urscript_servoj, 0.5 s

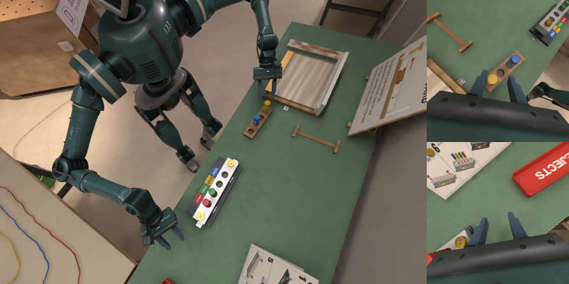R joints 28 62 -31 100 -140 64 42, 549 -430 933, 61 -16 -77, -24 -97 1, 43. L joints 47 78 -62 122 -102 44 -4, 433 243 953, 42 -46 -78, -73 -69 1, 43. Torso joints 436. Base. Camera 695 -250 1663, -37 23 -90, 73 68 -13
servoj([0.4826, 1.0741, -0.5353, 1.7418, -2.4479, 1.1095, 0.7369]) # right
rq_move(155) # right
servoj([0.8209, 1.3569, -1.0887, 2.1366, -1.7763, 0.7663, -0.0757]) # left
rq_move(155) # left
set_torso([0.436])
set_base([0.000, 0.000, 0.0000])

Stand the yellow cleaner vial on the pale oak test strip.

servoj([0.4839, 1.0727, -0.5361, 1.7408, -2.4488, 1.1111, 0.7366]) # right
servoj([0.8092, 1.3639, -1.0902, 2.1162, -1.7595, 0.7509, -0.1055]) # left
set_base([0.000, 0.000, -0.0004])
